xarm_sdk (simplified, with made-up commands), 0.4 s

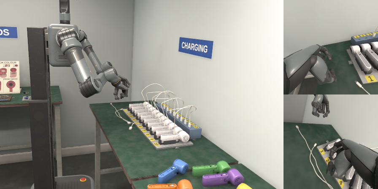R 407 33 117, -1 1 -100, 82 57 -1, 8, tips 17 29 107, 26 64 109, 6 44 75, -13 40 67. L 468 264 133, 13 -39 -91, -94 -34 2, 15, tips 17 -24 108, 26 -68 109, 6 -44 75, -13 -40 66. Base. Camera 145 -1721 627, 22 94 -25, 97 -22 5
right.set_servo_cartesian([407.0, 32.5, 117.2, -179.6, -0.9, 124.9])
right.set_gripper_position(73)
right.move_thumb(17.5, 29.3, 107.1)
right.move_index(25.5, 64.2, 108.8)
right.move_middle(5.6, 43.9, 74.7)
right.move_ring(-13.1, 40.4, 67.1)
left.set_servo_cartesian([467.6, 263.8, 132.8, 178.9, -24.4, -69.4])
left.set_gripper_position(136)
left.move_thumb(17.4, -24.1, 107.7)
left.move_index(25.9, -68.4, 109.1)
left.move_middle(5.6, -43.6, 74.8)
left.move_ring(-13.1, -40.5, 66.4)
base.move(0.0, 0.0, 0.0)

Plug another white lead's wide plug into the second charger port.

right.set_servo_cartesian([390.7, 57.0, 56.2, -180.0, -0.1, 119.7])
right.set_gripper_position(78)
right.move_thumb(16.7, 28.5, 107.2)
right.move_index(25.4, 64.3, 108.8)
right.move_middle(5.6, 44.1, 74.6)
right.move_ring(-13.3, 40.8, 66.7)
left.set_servo_cartesian([454.5, 294.4, 138.4, 178.8, -24.5, -69.4])
left.set_gripper_position(138)
left.move_thumb(17.4, -24.3, 108.0)
left.move_index(25.7, -68.5, 109.0)
left.move_middle(5.6, -43.6, 74.2)
left.move_ring(-13.2, -40.5, 66.5)
